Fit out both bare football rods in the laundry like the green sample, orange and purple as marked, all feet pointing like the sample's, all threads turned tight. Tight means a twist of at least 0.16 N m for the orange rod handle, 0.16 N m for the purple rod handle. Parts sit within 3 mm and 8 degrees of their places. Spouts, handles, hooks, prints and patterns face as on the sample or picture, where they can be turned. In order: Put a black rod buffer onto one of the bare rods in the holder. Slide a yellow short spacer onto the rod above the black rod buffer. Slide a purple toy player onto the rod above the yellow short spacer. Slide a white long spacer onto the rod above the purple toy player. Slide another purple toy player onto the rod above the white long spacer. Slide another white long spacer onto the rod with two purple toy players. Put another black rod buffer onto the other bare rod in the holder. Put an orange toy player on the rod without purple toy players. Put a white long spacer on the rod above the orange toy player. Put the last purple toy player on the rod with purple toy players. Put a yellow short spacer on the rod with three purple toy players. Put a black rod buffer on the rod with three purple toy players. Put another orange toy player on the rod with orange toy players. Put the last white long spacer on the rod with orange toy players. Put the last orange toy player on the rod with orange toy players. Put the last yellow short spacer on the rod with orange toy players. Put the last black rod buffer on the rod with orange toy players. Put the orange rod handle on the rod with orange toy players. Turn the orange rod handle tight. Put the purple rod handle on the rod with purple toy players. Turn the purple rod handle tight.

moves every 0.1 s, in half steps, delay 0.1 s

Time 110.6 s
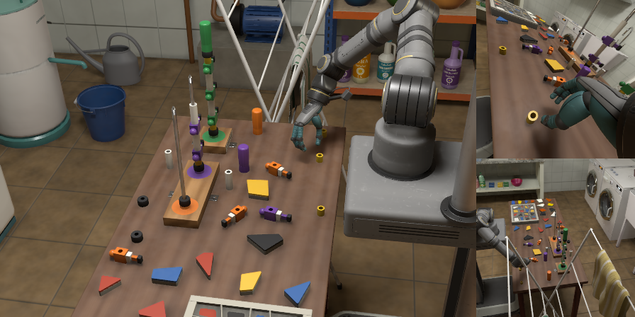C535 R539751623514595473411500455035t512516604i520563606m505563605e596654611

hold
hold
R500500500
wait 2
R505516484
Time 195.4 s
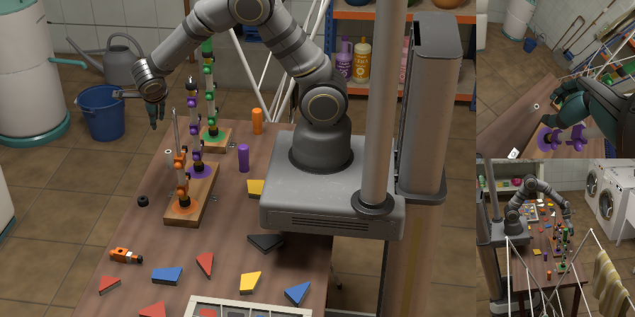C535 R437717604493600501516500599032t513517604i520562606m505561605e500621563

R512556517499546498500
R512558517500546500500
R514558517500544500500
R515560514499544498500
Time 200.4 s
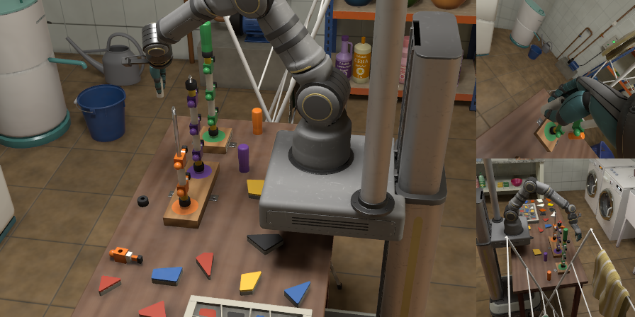C535 R437704632495600499492500600012t513527604i520551605m505551605e505620573

R496432508501454502500
R496434506500454500500
R496432501500454500500
R496436499500454500500
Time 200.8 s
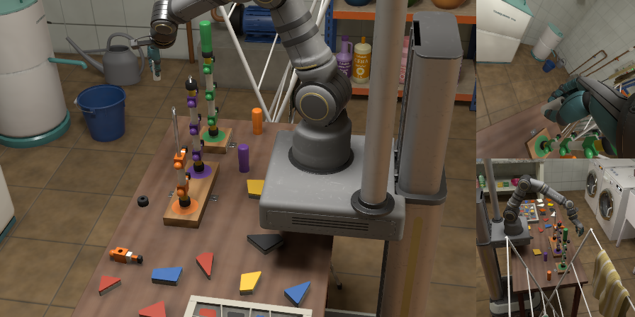C535 R437692633495600498465500594012t513527604i520551605m505551605e513616573

R494440496500458500500
R496452493500466500500
R496464493500474500500
hold
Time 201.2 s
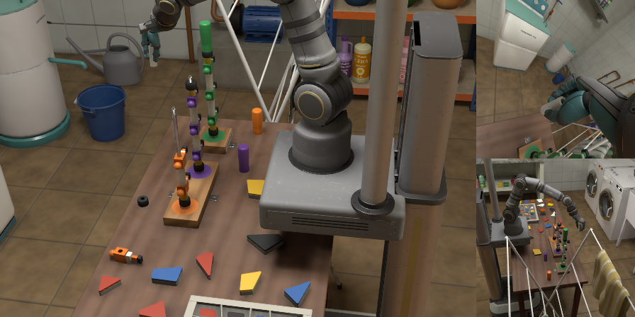C535 R436683631495600497445500583012t513527604i520551605m505551605e518614572

R499492498
R500498500
hold
hold
B500504500
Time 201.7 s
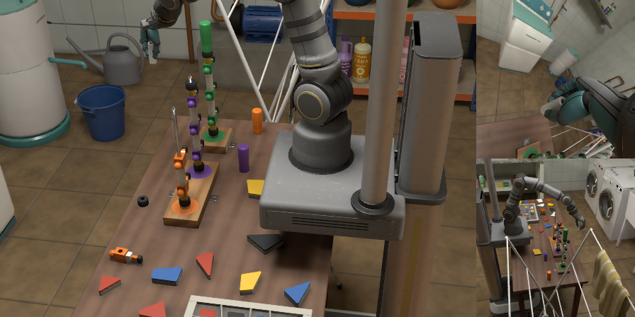C535 R436682631495600497443500582012t513527604i520551605m505551605e519614572

B500515500
B499530500
B499544500
B499554500
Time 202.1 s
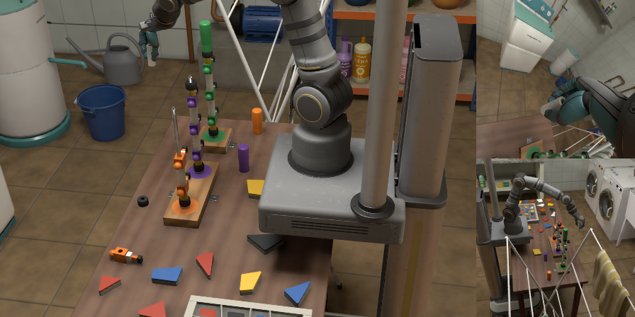C535 R435682624495600497443500582012t513527604i520551605m505551605e517614561

B499558500
B499556499
B500549499
B500537500
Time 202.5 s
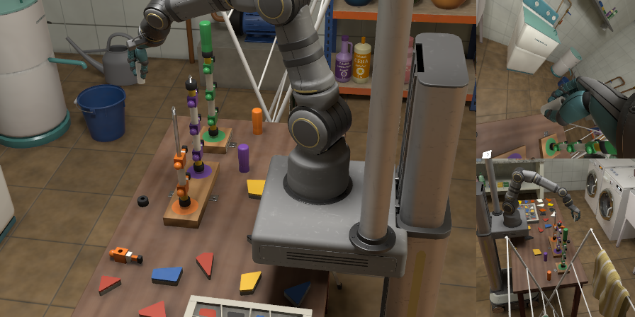C535 R431682600495600497443500582012t513527604i520551605m505551605e513614539

B500522500
hold
hold
hold
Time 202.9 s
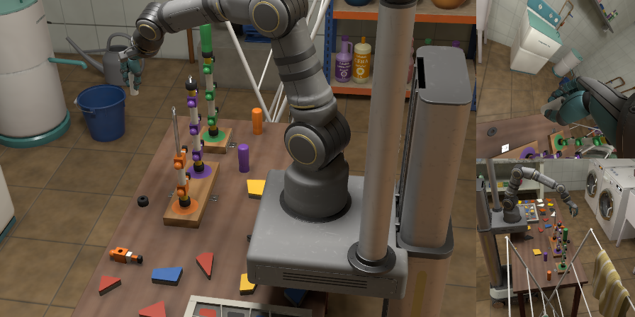C535 R429682592495600497443500582012t513527604i520551605m505551605e512614533

hold
hold
hold
hold
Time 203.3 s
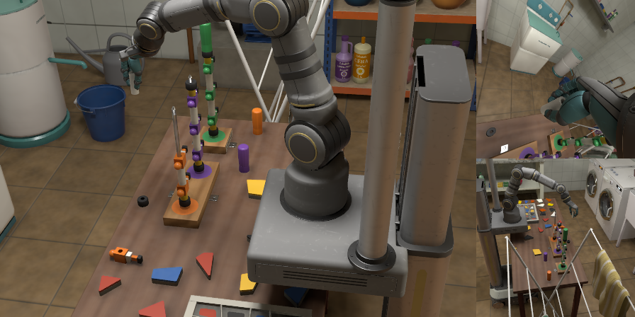C535 R429682592495600497443500582012t513527604i520551605m505551605e512614533

R502496499500490500500
R503492497500480500500
R507486489500468500500
R511482482500462500500
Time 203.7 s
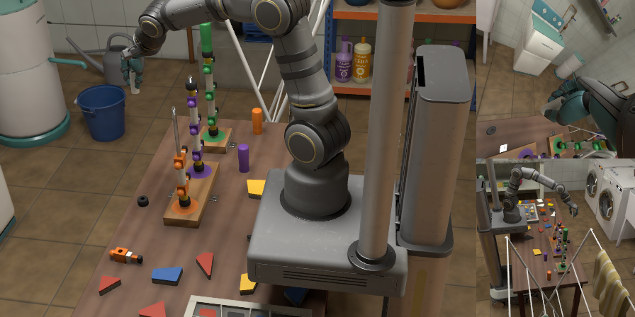C535 R430681592496600497435500576012t513527604i520551605m505551605e514613533

R516484472500458500500t500509498i499495499m500495498
R518488465500456500500
R520498458502456499500
R525508454502456499500
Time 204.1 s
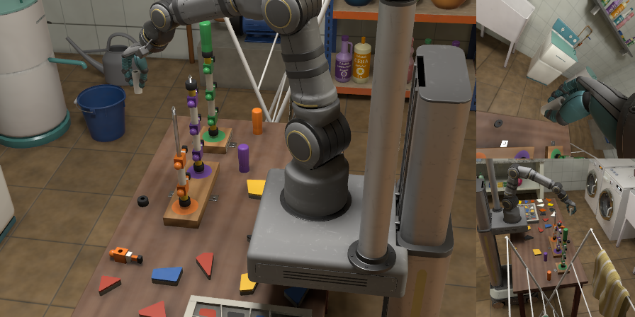C535 R433679586497600496417499556012t512527604i520551605m505551605e519612530

R531516448501456497500
R536518444499456498500
R546508441501454497500
R557492442502456499500
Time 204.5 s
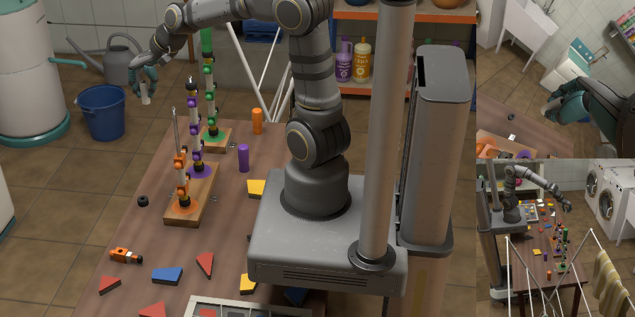C535 R438681577498600496407500536012t512527604i520551605m505551605e522611527

R567468449504458499500
R570450456502464499500
R559448468501472497500
R542456480501482497500
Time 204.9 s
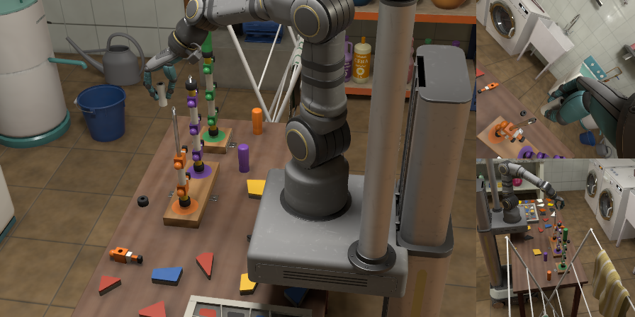C535 R451675568499600498401499510012t512527604i520551605m505551605e532610515

R523474493
hold
hold
hold
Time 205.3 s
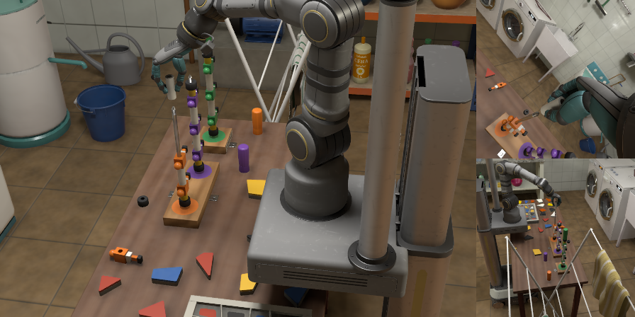C535 R454671566500600499400500506012t512527604i520551605m505551605e533611513

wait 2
R499516503496500501500t502510497
R499530504494500502500
R499536504494500500500
R499532503
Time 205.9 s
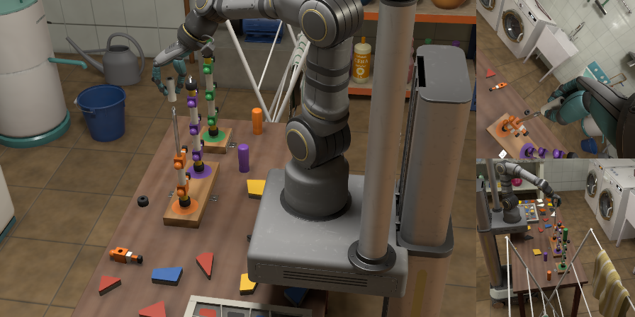C535 R454674567499600497400500506012t512527604i520551605m505551605e533611514

R498530501
R498530501
R499536503498500501500
R499544503496500501500
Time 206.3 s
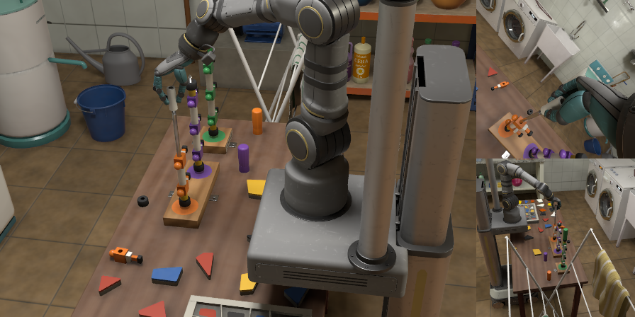C535 R454680567500600496400500506012t513527604i520551605m505551605e531610516

R499544504486500502500
R499540504473500502500
R498536507463500502500
R499536509459500503500
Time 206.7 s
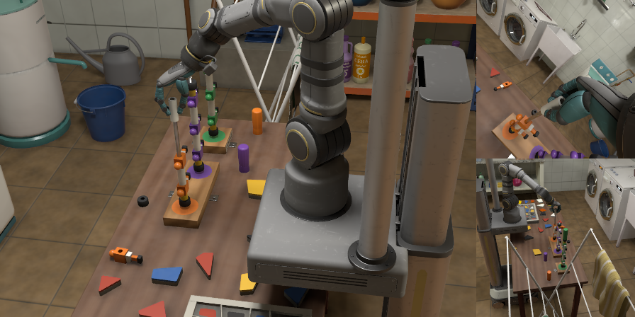C535 R454687567499599488400500506012t513527604i520551605m505551605e529610520

R499536509459500503500
R498536507465500503500
R499548504
R499562503496500499500t500507498i499496499m501498499
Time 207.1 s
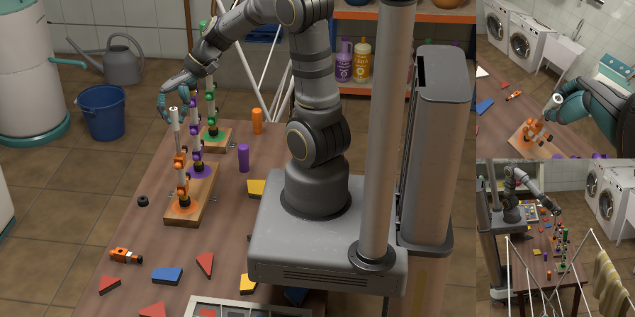C535 R454694567497593462400500506012t513527604i520551605m505551605e521612533

R500576500504500499500
R497580499506500500500
R498566501
R498546501
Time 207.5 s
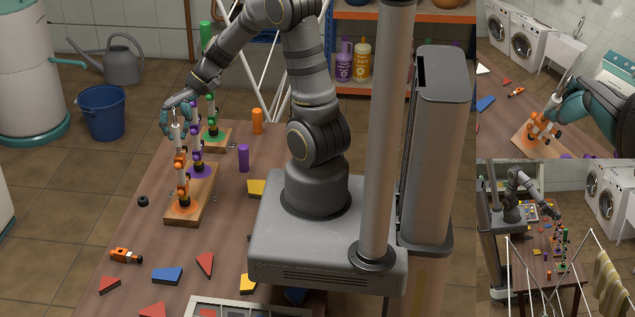C535 R454707567497593463400500506012t513527604i520551606m506551605e517614539

R500524500
hold
hold
R498500501t500508497
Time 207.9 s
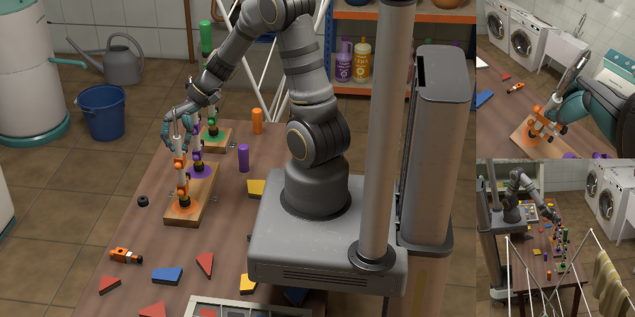C535 R454711567497593464400499506012t513527604i520552606m506551605e516615541

Ri499495498
hold
hold
Rt501509498
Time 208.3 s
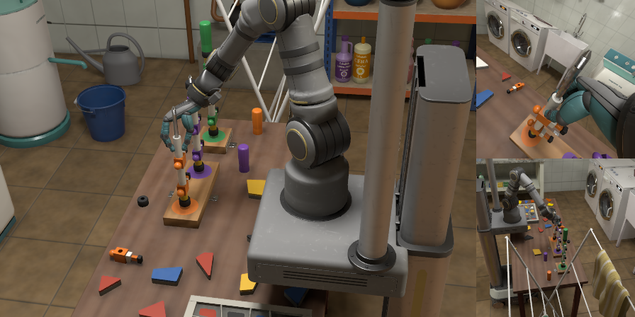C535 R454711567497593464400499506012t512527604i520551605m506551605e516615540

R498502501m499497499
hold
Rm500496499
Rt501510497
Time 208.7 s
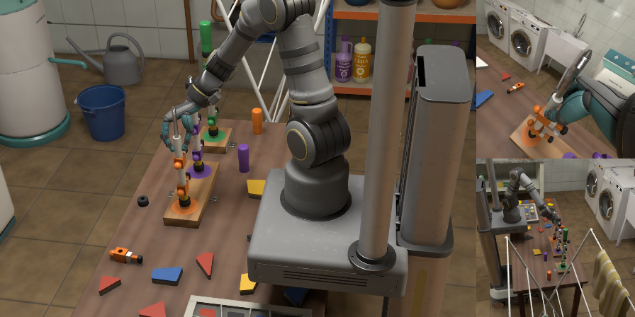C535 R454712567497593464400499506012t512527604i520551605m505551605e516615541

hold
R498500501
Rt501505498i499497499m500498499
R498502501t500499500i500499500m499500500
R497502503i500501500m500501500
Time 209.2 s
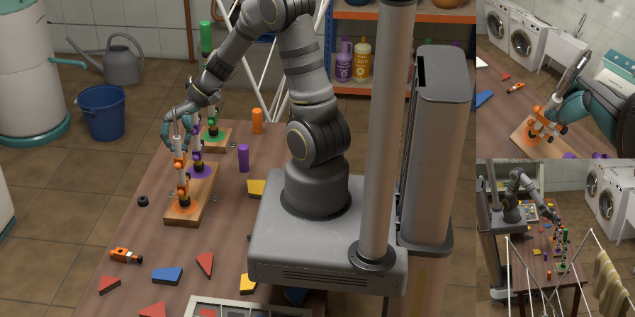C535 R454712567497593464400499506013t513526604i520551605m506551605e516615541

R497500505t500499500i500502500m500502500
R500496513t500498500i500503500m500503500
R501488523t500498500i500503500m500504500
R495480531499496498500t500492500i500509500m500509500
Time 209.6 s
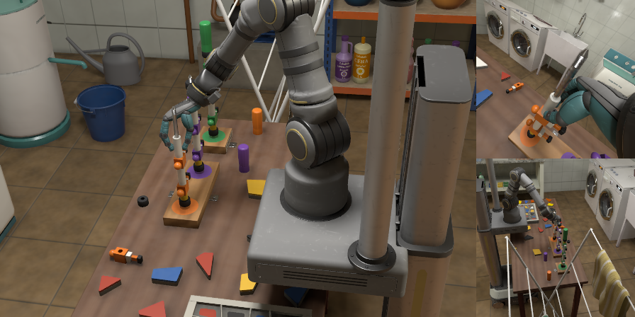C535 R454711569497593464400499506017t513524604i520554605m505553605e516615541

R484474535499490498500t500491500i500510500m500510500
R466472526500480500500
R447476507500468500500
R436480483500460500500
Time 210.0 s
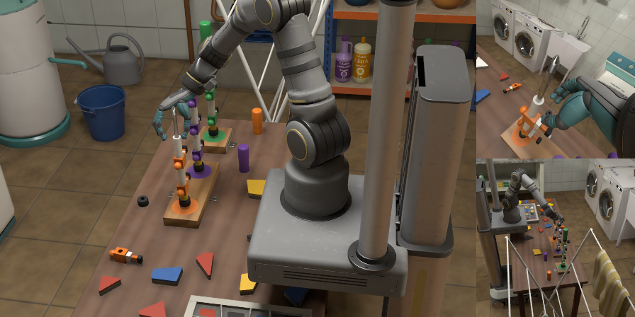C535 R449706574502593464400500495036t513515604i520564605m505564605e513617545

R430486466500458500500m500501501
R431488451500458500500
R435492441500456500500
R440500433500456500500
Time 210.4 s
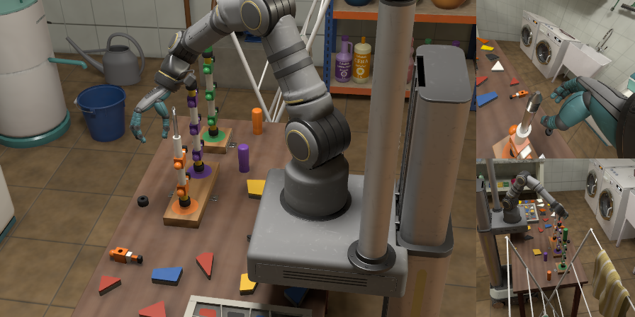C535 R438704566512593466405500469037t513515604i520564605m506565606e505621547

R442510426498456501500
R445524421499458503500
R447538421501458502500
R447552422501456502500
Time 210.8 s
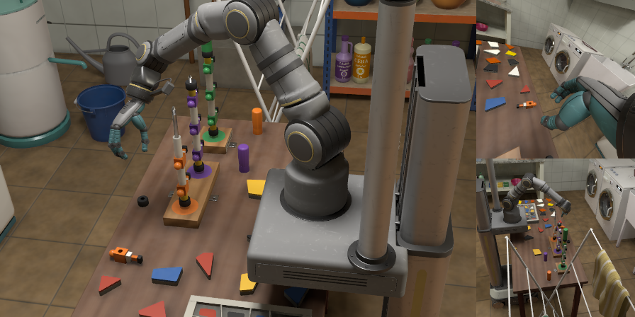C535 R428708553520593470417500445037t513515604i520564605m506565606e497626548

R451566426500456500500
R455580433500456500500
R459592440500458500500
R464600447501458502500
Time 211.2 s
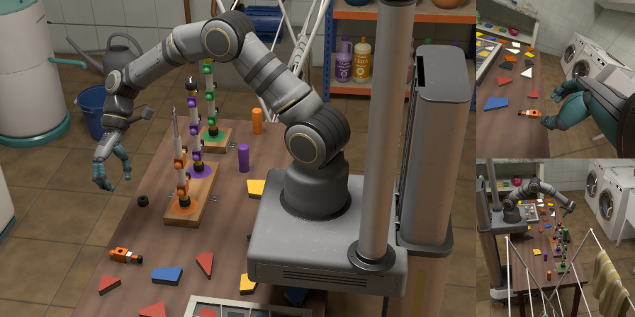C535 R420721540528593476435500424037t513515604i520564605m506565606e485638549

R470606453501458502500
R474606460501458502500
R478604465500460500500
R484590471500466500500
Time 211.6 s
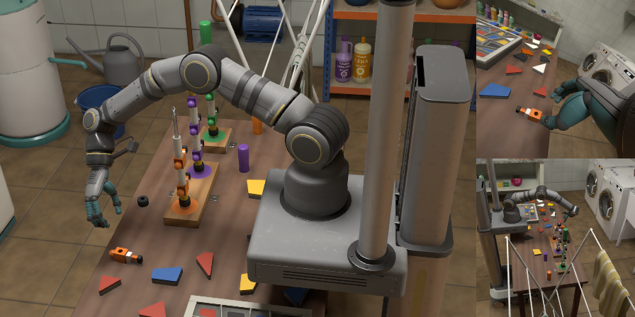C535 R415740533533593484457500410037t513515604i520564605m506565606e473657548

R489570480501474502500
R494544489501484502500
R498522494501492502500
hold
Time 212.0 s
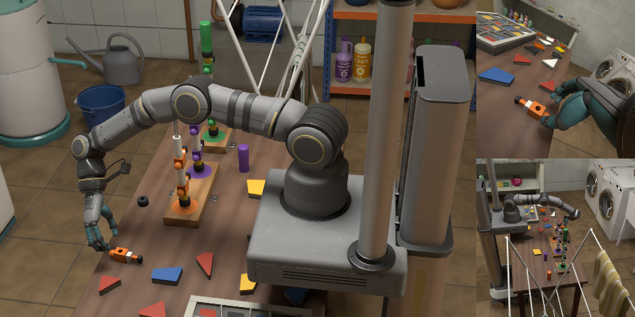C535 R414750530534593489469500405037t513515604i520564605m506565606e470669545

R500500500
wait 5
R503498501
hold
hold
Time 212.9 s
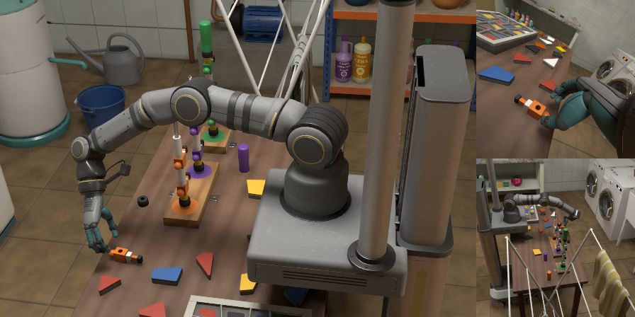C535 R414750530534593489469500405037t513515604i520564605m506565606e470669545

hold
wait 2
R502500499e492500490
Re489498480
R501498502e489496472
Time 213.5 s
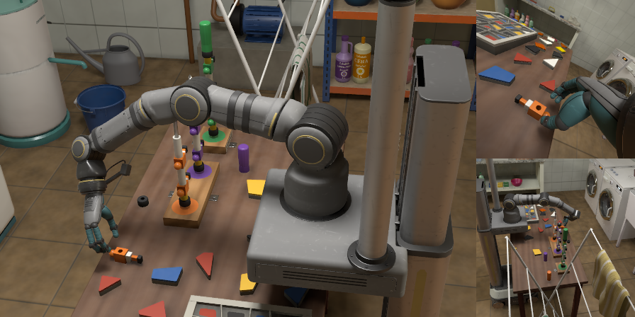C535 R414750530534593489469500405037t513515604i520564605m506565606e469668544

hold
hold
hold
hold
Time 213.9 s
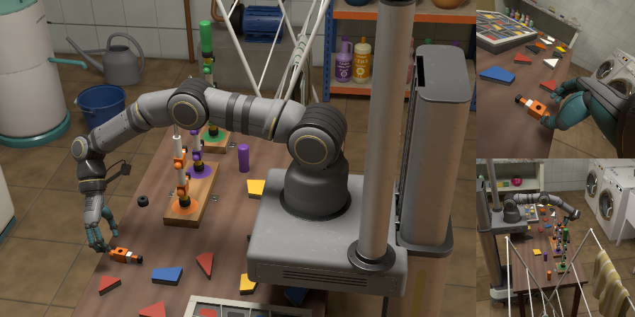C535 R414750530534593489469500405037t513515604i520564605m506565606e468668541

R501472489500510500500
R501444479501522502500
R504410467501534502500
R507394462501540502500
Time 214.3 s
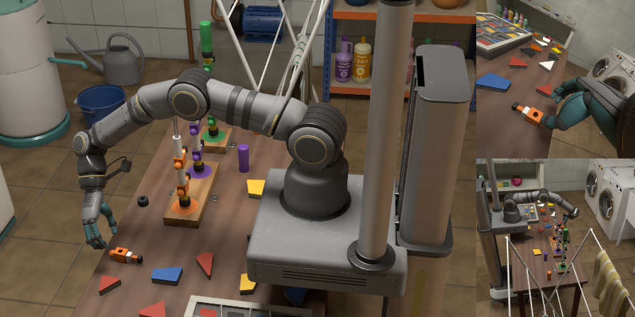C535 R414742527532594485458500409037t513515604i520564605m506565606e471656541

R507386462503544501500
R507386462503546503500
R505390463503546503500
R505392465501546502500
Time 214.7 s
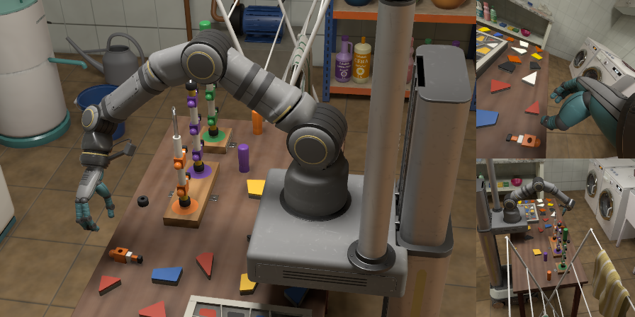C535 R415722520525595479435500424037t513515604i520564605m506565606e481635536

R503396470501546502500
R502398474501546502500
R501402479503544501500
R500404481503544501500
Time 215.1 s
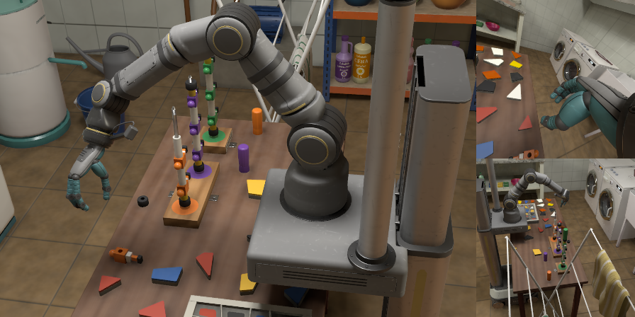C535 R415706515518595475418500443037t513515604i520564605m506565606e491624532

R498410486503546501500
R496416493505546503500
R494422500505546503500
R491428505504546501500
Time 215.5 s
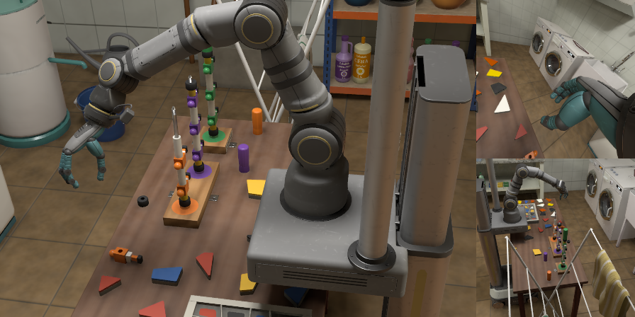C535 R414688512508596473404500471037t513515604i520564605m506565606e506614524

R491438511504546501500
R488446516504546501500
R486456521504546501500
R483464526504546501500
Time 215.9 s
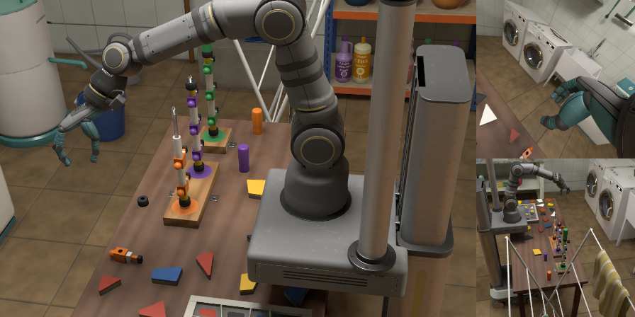C535 R412678515500597475400500499037t513515604i520564605m506565606e513612522

R483476531504546499500
R484486535504546499500
R482498535504546499500
R482510535504546499500
